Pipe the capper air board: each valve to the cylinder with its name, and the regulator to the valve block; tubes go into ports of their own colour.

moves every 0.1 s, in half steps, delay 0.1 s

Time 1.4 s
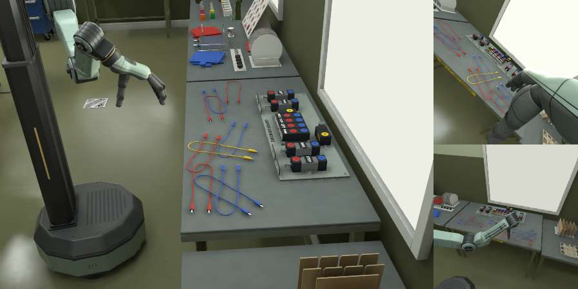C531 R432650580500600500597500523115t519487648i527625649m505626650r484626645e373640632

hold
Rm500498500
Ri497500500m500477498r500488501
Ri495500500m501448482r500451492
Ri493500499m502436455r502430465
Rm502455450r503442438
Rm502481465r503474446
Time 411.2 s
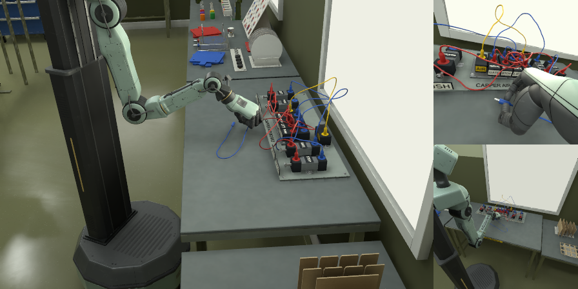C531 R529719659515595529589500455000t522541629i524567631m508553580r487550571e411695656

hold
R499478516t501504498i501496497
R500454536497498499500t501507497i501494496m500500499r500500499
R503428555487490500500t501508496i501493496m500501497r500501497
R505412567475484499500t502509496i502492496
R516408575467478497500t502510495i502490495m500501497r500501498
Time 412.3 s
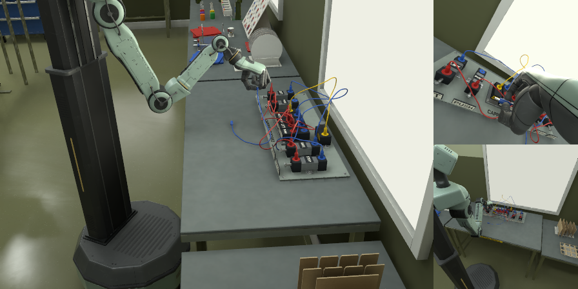C531 R541690684514598489598484487000t523542628i525566630m508554576r487552568e436688668

R605492543450464494500
R606494540452464493500t502516492i499486492
R604496541454468494500
R600500541457470495500
R581532535461472495500
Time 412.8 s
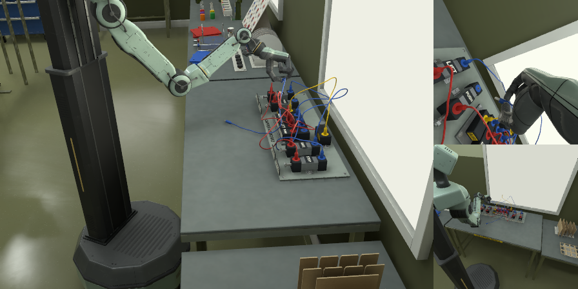C531 R571686695527583451595485526000t523543628i525566631m508554576r487551568e455676680

R557568527466474495500
R529580512478480496500
R510572502487488497500
R501554497
R497534499501498497500i503484491
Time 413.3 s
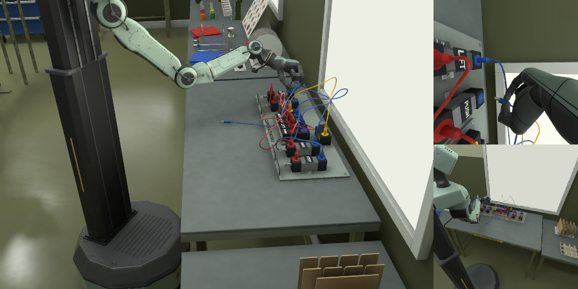C531 R585699700539566436588493547000t523543628i526566631m508554576r487551568e460671684

R499516498t502515493i502485492
Rt501510495i502489494m500500499r500501499
R499500498t501508497i502492496
hold
hold
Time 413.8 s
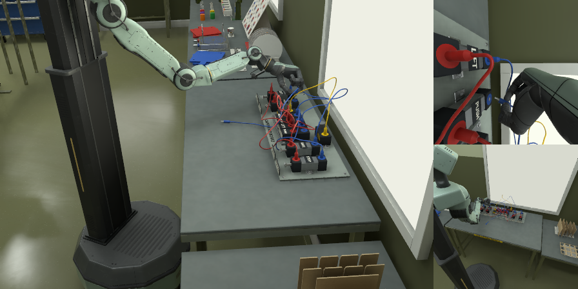C531 R585704700540566436588492548000t522542629i525566631m508554575r487552567e458672684

hold
hold
R499510498491500496500
R499518498482502491500t501507497
R498520501t501508497
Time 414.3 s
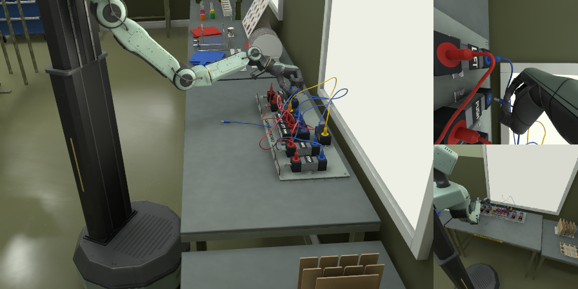C531 R585705700542562433588493548000t522542629i526566631m508554575r487552567e458672685

R499514503496500497500
R498510501t500507497i500493496
R499504503
R496502506t501507497
R496502509t502508496i502492495
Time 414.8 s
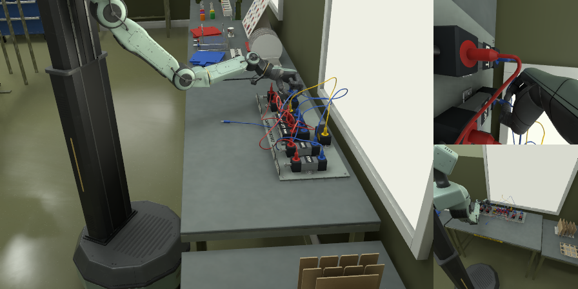C531 R584707700543559431588492548000t522542629i525566632m508554575r487552567e457672685

R497502511t502509496i502491495
R497502511t502510495i502490494
Rt502511495i502489494
Rt502512494i502487493
hold
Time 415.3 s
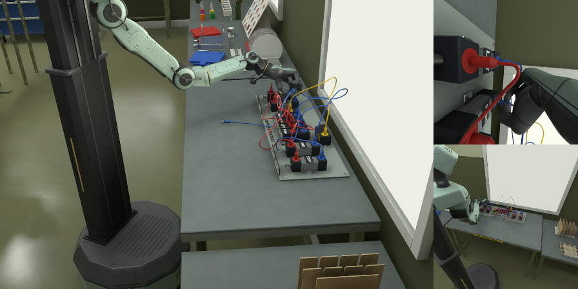C531 R584707702543559431588492547000t521542629i525566632m508554575r487552567e457672686

hold
Rt503513494
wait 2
R498504505494500496500t503520489i504481487m500500502r500499501
R497506508488500495500t505528482i506473479
R496510506493500495500t506529481m500500501
